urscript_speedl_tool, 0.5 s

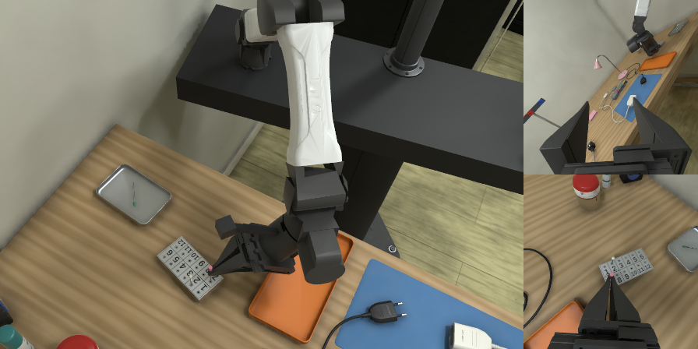R -17 770 333, -61 77 -19, -29 1 96, 1. L 582 605 405, -83 9 -55, -39 62 68, 75. Camera 1624, 6 83 56, 100 -7 0

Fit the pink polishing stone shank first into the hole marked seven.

speedl(in_tool([-0.003, -0.002, 0.005, 0.00, 0.00, 0.00]), a=5) # right
rq_move(255) # right
speedl(in_tool([0.000, 0.000, 0.000, 0.00, 0.00, 0.00]), a=5) # left
rq_move(0) # left
